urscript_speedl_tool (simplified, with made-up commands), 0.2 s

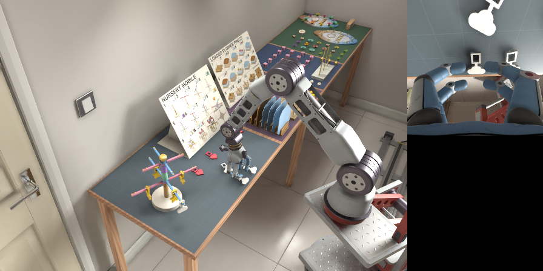R 173 1226 1181, 20 97 -14, 58 0 82, 29, tips 18 -22 131, 18 22 131, -18 22 130, -18 -22 131. Base. Camera 2047, 0 64 76, 100 0 0

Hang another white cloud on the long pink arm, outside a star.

speedl(in_tool([0.001, 0.008, 0.002, 0.00, 0.00, 0.00]), a=5)
rq_move(197)
set_thumb([0.000, 0.000, 0.000])
set_index([0.000, 0.000, 0.000])
set_middle([0.000, 0.000, 0.000])
set_ring([0.000, 0.000, 0.000])
set_base([0.000, 0.000, 0.00])
